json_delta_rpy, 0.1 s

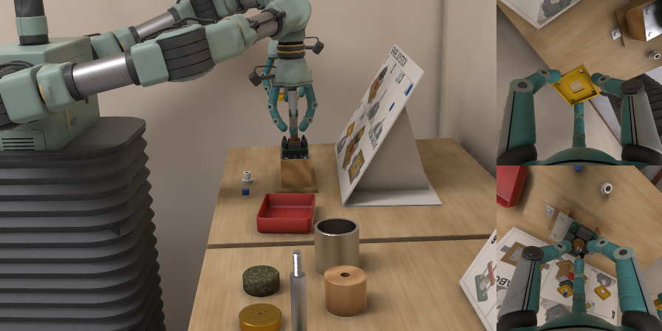R 585 -7 129, -1 0 -100, -6 100 0, 28, tips 0 -22 147, 19 11 146, -20 11 147. L 564 197 160, 0 0 -100, 6 -100 0, 57, tips 0 29 146, 34 -20 147, -34 -21 147. Base. Camera 639 -1348 471, -11 95 -30, 99 10 -5

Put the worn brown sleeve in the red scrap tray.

{"right": {"position": {"x": 0.1, "y": -0.8, "z": -1.9}, "grip": 0.14, "thumb": {"thumb_x": 0.0, "thumb_y": 1.0, "thumb_z": 0.0}, "middle": {"middle_x": 1.0, "middle_y": 0.0, "middle_z": 0.0}}, "left": {"grip": 0.29}}
